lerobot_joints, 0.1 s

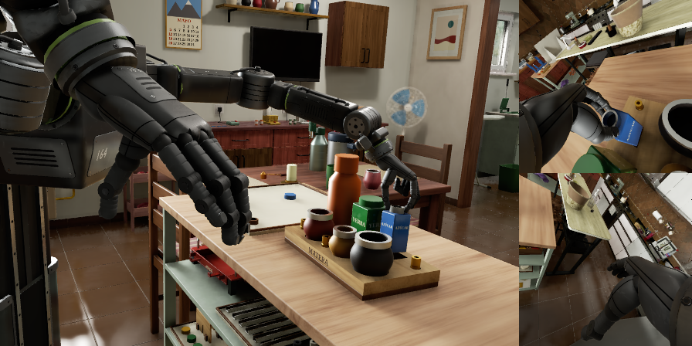R joints 71 115 -56 133 87 -64 35, 355 -423 313, 2 1 -100, 98 -18 1, 81, tips 13 -17 100, 18 95 101, 3 95 102, -10 96 99, -24 93 82. L joints 90 46 -103 74 85 -41 32, 658 250 150, -5 -17 -98, -100 9 3, 25, tips 13 -19 104, 20 -56 106, 5 -55 105, -9 -36 47, -18 -35 43. Torso joints 796. Base. Camera 458 -749 426, -11 97 -21, 99 12 4
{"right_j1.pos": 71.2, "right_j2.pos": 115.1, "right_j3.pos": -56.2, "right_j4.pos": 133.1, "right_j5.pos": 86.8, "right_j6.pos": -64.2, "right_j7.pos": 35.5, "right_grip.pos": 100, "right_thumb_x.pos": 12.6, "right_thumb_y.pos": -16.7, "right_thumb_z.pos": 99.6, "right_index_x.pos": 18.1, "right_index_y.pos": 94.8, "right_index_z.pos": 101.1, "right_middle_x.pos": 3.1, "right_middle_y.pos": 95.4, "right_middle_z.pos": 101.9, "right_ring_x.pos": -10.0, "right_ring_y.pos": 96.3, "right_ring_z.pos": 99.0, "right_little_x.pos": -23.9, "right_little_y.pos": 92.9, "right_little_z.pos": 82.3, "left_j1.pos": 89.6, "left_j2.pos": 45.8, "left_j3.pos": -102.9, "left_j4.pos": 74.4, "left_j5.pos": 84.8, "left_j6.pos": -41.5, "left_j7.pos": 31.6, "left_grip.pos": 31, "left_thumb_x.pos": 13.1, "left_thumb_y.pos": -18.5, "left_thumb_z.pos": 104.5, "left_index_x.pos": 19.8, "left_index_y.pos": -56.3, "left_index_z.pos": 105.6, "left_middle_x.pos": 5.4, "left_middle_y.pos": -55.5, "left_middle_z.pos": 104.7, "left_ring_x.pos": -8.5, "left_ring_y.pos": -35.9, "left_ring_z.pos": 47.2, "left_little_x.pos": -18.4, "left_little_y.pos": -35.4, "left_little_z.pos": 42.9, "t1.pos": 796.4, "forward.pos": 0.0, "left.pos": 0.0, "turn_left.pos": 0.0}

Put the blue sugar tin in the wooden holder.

{"right_j1.pos": 71.3, "right_j2.pos": 115.2, "right_j3.pos": -56.2, "right_j4.pos": 133.1, "right_j5.pos": 86.9, "right_j6.pos": -64.1, "right_j7.pos": 35.5, "right_grip.pos": 100, "right_thumb_x.pos": 12.5, "right_thumb_y.pos": -16.9, "right_thumb_z.pos": 99.5, "right_index_x.pos": 17.9, "right_index_y.pos": 95.2, "right_index_z.pos": 100.4, "right_middle_x.pos": 3.2, "right_middle_y.pos": 96.2, "right_middle_z.pos": 102.0, "right_ring_x.pos": -9.9, "right_ring_y.pos": 95.4, "right_ring_z.pos": 98.9, "right_little_x.pos": -23.9, "right_little_y.pos": 93.0, "right_little_z.pos": 82.4, "left_j1.pos": 89.0, "left_j2.pos": 46.1, "left_j3.pos": -103.0, "left_j4.pos": 75.0, "left_j5.pos": 83.9, "left_j6.pos": -40.2, "left_j7.pos": 32.5, "left_grip.pos": 12, "left_thumb_x.pos": 15.7, "left_thumb_y.pos": -38.6, "left_thumb_z.pos": 99.4, "left_index_x.pos": 18.2, "left_index_y.pos": -44.5, "left_index_z.pos": 102.3, "left_middle_x.pos": 5.1, "left_middle_y.pos": -47.0, "left_middle_z.pos": 101.6, "left_ring_x.pos": -9.2, "left_ring_y.pos": -36.5, "left_ring_z.pos": 47.2, "left_little_x.pos": -18.2, "left_little_y.pos": -35.4, "left_little_z.pos": 43.0, "t1.pos": 796.4, "forward.pos": 0.0, "left.pos": 0.1, "turn_left.pos": 0.0}
